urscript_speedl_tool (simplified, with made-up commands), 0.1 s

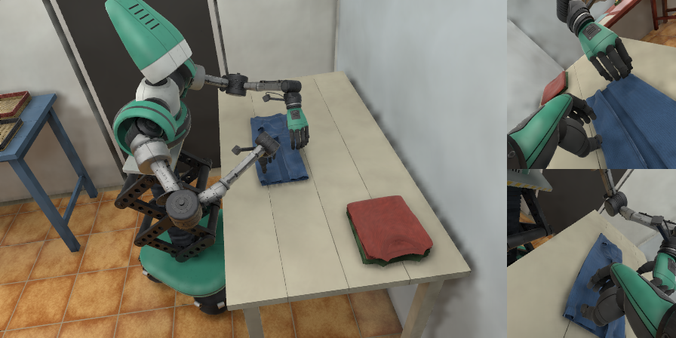R -56 883 1050, -1 100 6, -9 -6 99, 31, tips 15 24 124, 21 69 125, 4 71 125, -12 71 121, -28 73 109. L 66 878 1166, -1 100 -7, -9 7 99, 30, tips 15 -25 124, 21 -69 125, 4 -70 125, -12 -71 121, -27 -73 109. Base. Camera 1751, -7 65 76, 99 11 0

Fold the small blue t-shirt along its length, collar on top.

right: speedl(in_tool([0.002, -0.014, 0.022, 0.00, 0.00, 0.00]), a=5)
right: rq_move(170)
right: set_thumb([0.000, 0.000, 0.000])
right: set_index([0.000, 0.000, 0.000])
right: set_middle([0.000, 0.000, 0.000])
right: set_ring([0.000, 0.000, 0.000])
right: set_little([0.000, 0.000, 0.000])
left: speedl(in_tool([0.005, -0.114, 0.010, 0.00, 0.00, 0.00]), a=5)
left: rq_move(168)
left: set_thumb([0.000, 0.000, 0.000])
left: set_index([0.000, 0.000, 0.000])
left: set_middle([0.000, 0.000, 0.000])
left: set_ring([0.000, 0.000, 0.000])
left: set_little([0.000, 0.000, 0.000])
set_base([0.000, 0.000, 0.00])
